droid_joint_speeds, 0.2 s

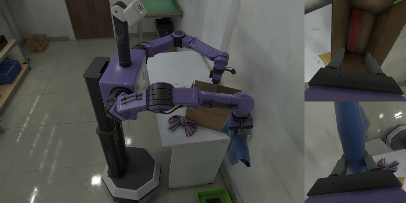R joints 137 24 29 79 119 70 90, 624 -240 358, 21 2 -98, -97 -8 -21, 50. L joints 100 42 81 87 64 106 -1, 564 204 282, 0 0 -100, -20 -98 0, 64. Torso joints 800. Base. Camera 324 -862 1102, -11 73 -68, 99 15 -1

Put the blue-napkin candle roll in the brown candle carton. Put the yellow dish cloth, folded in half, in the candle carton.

[0.00, 0.00, 0.00, 0.00, 0.00, 0.00, 0.00, 0.58, 0.00, 0.00, 0.00, 0.00, 0.00, 0.00, 0.00, 0.32, 0.000, 0.000, 0.000, 0.11]
